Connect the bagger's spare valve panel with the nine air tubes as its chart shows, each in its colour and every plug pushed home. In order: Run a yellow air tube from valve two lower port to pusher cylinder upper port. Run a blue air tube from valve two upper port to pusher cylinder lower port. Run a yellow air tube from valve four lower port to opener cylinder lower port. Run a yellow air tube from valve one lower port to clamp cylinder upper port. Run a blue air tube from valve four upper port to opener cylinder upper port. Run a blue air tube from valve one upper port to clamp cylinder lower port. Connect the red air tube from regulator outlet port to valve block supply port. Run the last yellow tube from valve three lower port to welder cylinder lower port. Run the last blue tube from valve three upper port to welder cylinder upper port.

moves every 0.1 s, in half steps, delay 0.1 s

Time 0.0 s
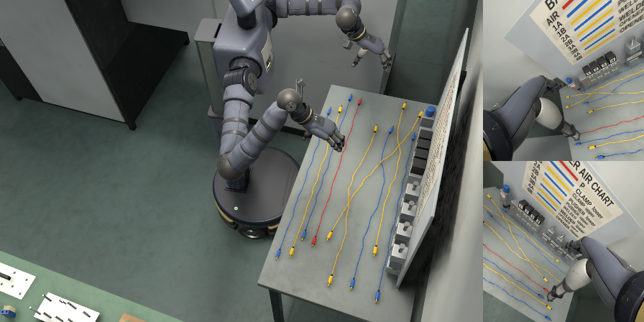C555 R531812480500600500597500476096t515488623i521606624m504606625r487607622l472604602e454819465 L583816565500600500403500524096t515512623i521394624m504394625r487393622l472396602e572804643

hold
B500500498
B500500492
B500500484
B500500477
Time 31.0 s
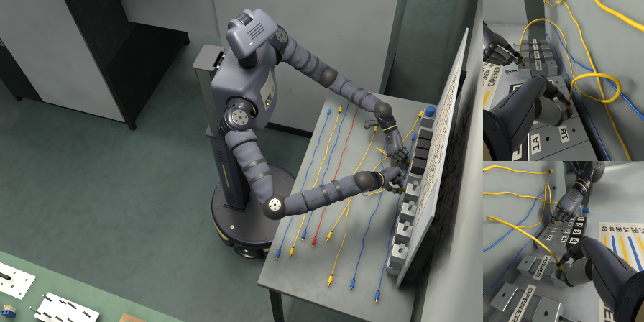C555 R603883472566571475536500593007t516531624i516562626m507545563r490543556l478542551e487852443 L622909521568568472538500593008t518469624i515438626m507455563r490457556l478459551e553882619

R446450510503512500500m500500506r500499505l501498505 L465466514500494500500i500498500m500501507r500501505l501502506
R433446504504518501500m500500503r500500502l500499503 L458460517500492500500t498500500m500500504r500501503l500501503
R430458482505526503500m500500502r500500502 L454462524502486501500l500500503
R433474460507532505500i500499500m499500502r500500502l500500502 L454466531502480501500m500500502r500500502l500500502
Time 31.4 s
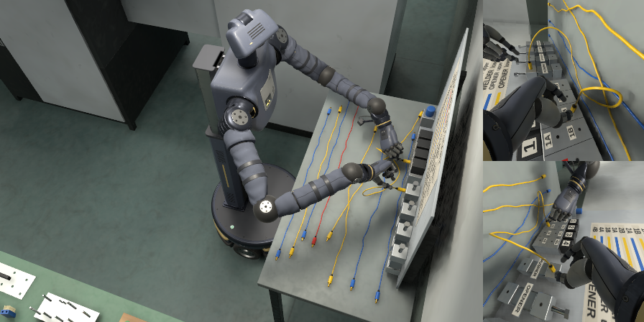C555 R590872473563572469546498589011t515528624i515566625m507544569r490542561l478540556e476847437 L614901524569568476533500594011t516471624i515434626m507456569r490459561l478460556e550885624

R438488449509534504500 L459474530500476500500r500500502
R445496443509536504500m500500502r500500502 L466484530499474502500m500500502r500500502
R450500440509536504500m500500502l500500502 L475492529499472502500m499500502r500500502l501500501
R454502437508534503500m500500502r500499501 L483496527502472501500m499500502r500500502
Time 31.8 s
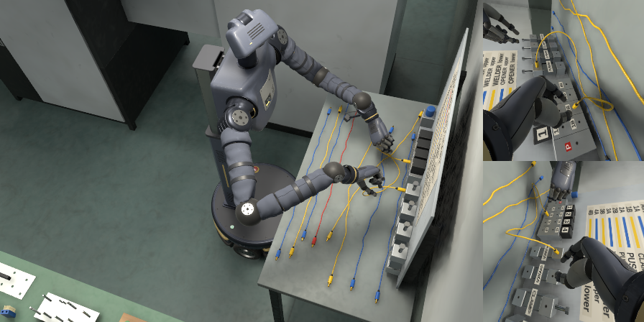C555 R576870461551576458568495573011t515528624i515566625m506543571r490542564l478540558e462843434 L605896532572568488515501599011t515471624i515434626m507457571r490460564l478460558e543891627

R459508437508534503500m500500502r500499501 L491498523502474501500m500500502r500500502
R468512435508536506500m500500502r500499501l501500501 L497498518500474500500m500500502l500501501e472518480
R476516434508536506500r500499501 L505500513500472500500m500500502
R483522431508536503500r500499501 L511500513500472500500
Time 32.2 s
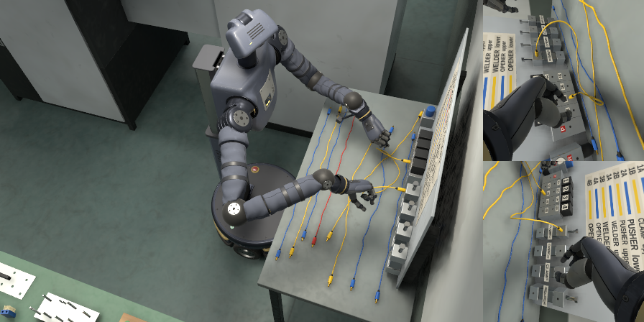C555 R568872446536580452585493552011t515528624i515565625m506543574r490541565l479539559e454840433 L604896537572569503494501600011t515471624i515434626m506457573r490460566l479461559e537894623

R488528427508536503500 L517500510502472501500e501500481
R493530427507534505500 L521502508502474501500e518490488
R501532427507534505500 L528502505500474500500e525484489
R503534426508536503500 L531502505499474502500e526482487
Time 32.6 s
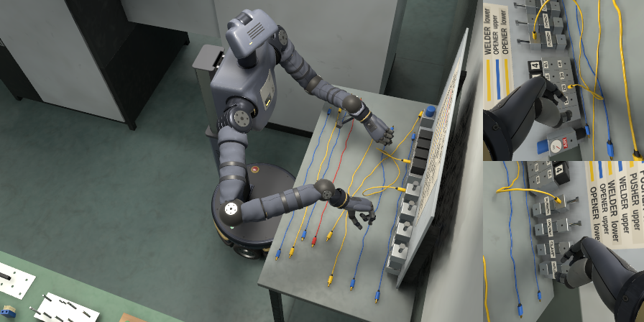C555 R565878430520584449596493527011t515528624i515565625m506543574r490540566l479539560e455842433 L608896540570569519474500597011t515471624i515434626m506457574r490460566l479461560e540893619

R505536425508536503500 L535504503499474502500e529480484
R503538424508534503500e528512503 L536508501500472500500e530478482
R506540423508534503500 L536512501500474500500e530476482
R510544421505534503500 L535516503500476500500e524478483
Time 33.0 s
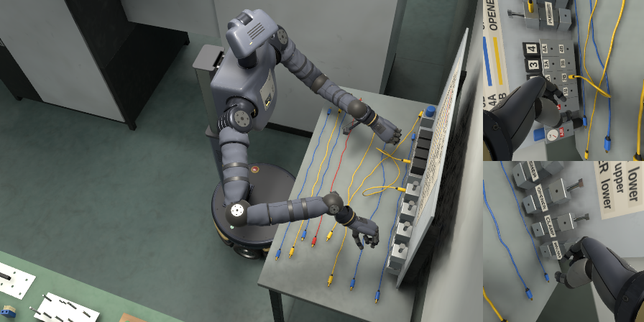C555 R565886413504587452600495499011t515528624i515565625m506543574r490540566l479539560e460845434 L615898541564570532454501589011t515471624i515434626m506457574r490460566l479461560e546888616

R517554424505532503500 L532522503502478501500e515486479
R522558427506530502500 L530526502500480500500
R524558439506524502500 L527528500500482500500
R526552450503520502500 L524530500500484500500
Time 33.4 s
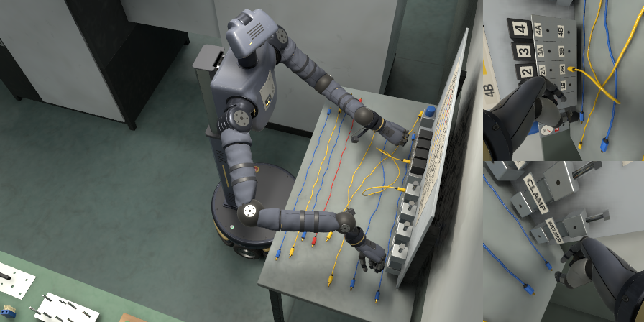C555 R569899396491590457597498475011t515528624i515565625m506543574r490540566l479539560e473851438 L622903542557570543440500580011t515471624i515434626m506457574r490460566l479461560e548886610

R523544460502514501500 L520530500500488500500
R522538469500510500500 L516528502500492500500
R516530477500508500500 L512522501500494500500
R512520484500506500500 L507516500500496500500
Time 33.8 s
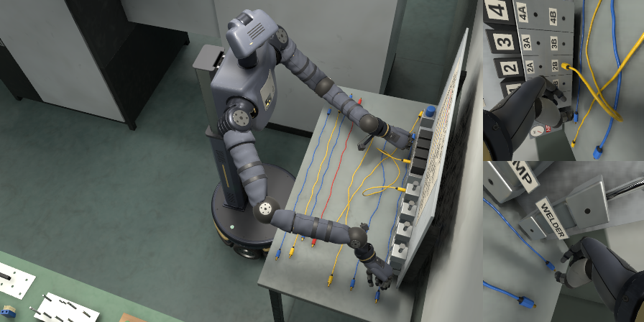C555 R573909388485591461594500465011t515528624i515565625m506543574r490540566l479539560e484854442 L626909542553570548433500574011t515471624i515434626m506457574r490460566l479461560e548886607

R504510491 L503508500
R501502498 L500502500
hold
hold
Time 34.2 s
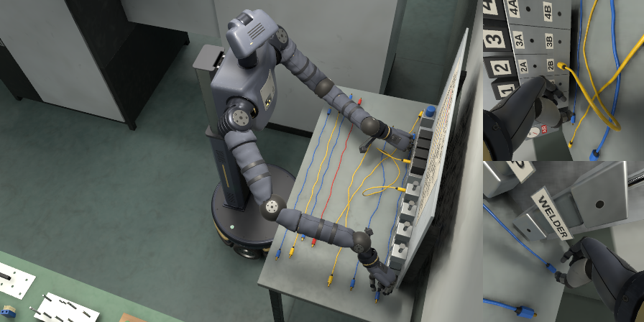C555 R574911386484591461593500463011t515528624i515565625m506543574r490540566l479539560e486855443 L627911542552570548432500574011t515471624i515434626m506457574r490460566l479461560e548886606

hold
hold
R500516500
R500530500
R502532501
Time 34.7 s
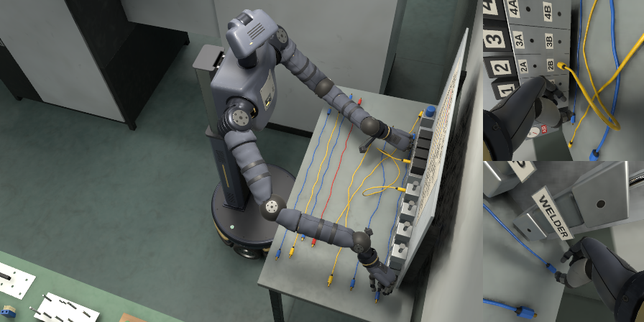C555 R574913386484591461593500463011t515528624i515565625m506543574r490540566l479539560e487856444 L627911542552570548432500574011t515471624i515434626m506457574r490460566l479461560e548886606

R500528503
R499520502
R500512500
R500506500
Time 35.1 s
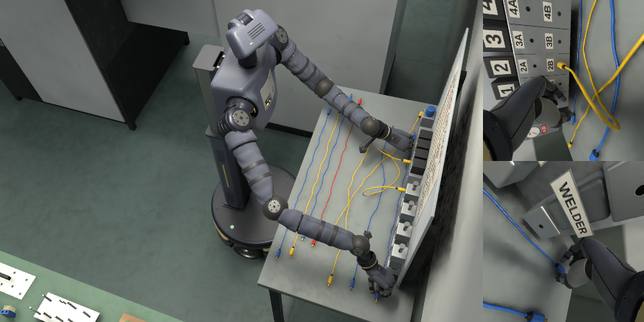C555 R574918386484591461593500463011t515528624i515565625m506543574r490540566l479539560e488858446 L627911542552570548432500574011t515471624i515434626m506457574r490460566l479461560e548886606

hold
hold
R497502500t500505500i500495500
hold
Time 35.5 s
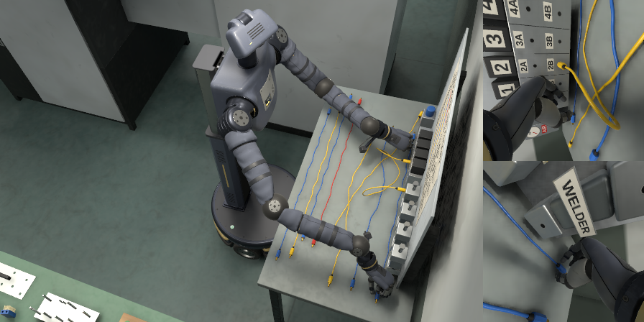C555 R574919386485591461593500463010t514529624i515565626m506543574r490540566l479539560e488858446 L627911542552570548432500574011t515471624i515434626m506457574r490460566l479461560e548886606

R494502501
R492502501t501505499i501494499
R480502508t502510497i502489497m500500497r500500498l500500498
R465502514t502514496i503485495r500500497
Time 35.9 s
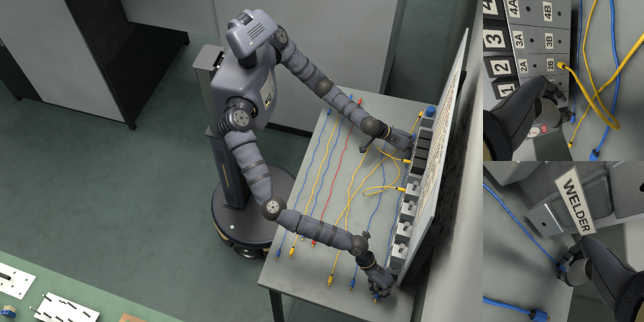C555 R572919387485591460593500463001t515535624i516560625m506543574r490540565l479539559e484858444 L627911542552570548432500574011t515471624i515434626m506457574r490460566l479461560e548886606

R460502515t501512496i502487495m500500497l501500497
R462502515i502488496m500500497r500500497
R469502512t500510497i501490497m500500497r500500497l501500498
R479500509t501509497i502491497m500500497l500500498
